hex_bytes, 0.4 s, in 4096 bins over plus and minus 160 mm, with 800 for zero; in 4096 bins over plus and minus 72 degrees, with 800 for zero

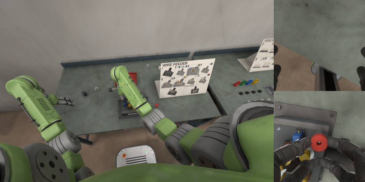R -91 699 390, 1 100 0, -30 0 95, 19, tips 19 -17 145, 18 17 146, -18 5 145, -18 -4 145. L -472 624 254, 0 100 0, 80 0 61, 126, tips 18 74 147, 18 -74 147, -18 -74 147, -18 74 147. Base. Head -8 58. Camera 823, 0 85 53, 100 0 0

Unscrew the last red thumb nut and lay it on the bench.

7F780980C8018057C1F838027B184180085887480084E8748007B28747FA803800800800800000800800800800800800800800800800800800800800800800800
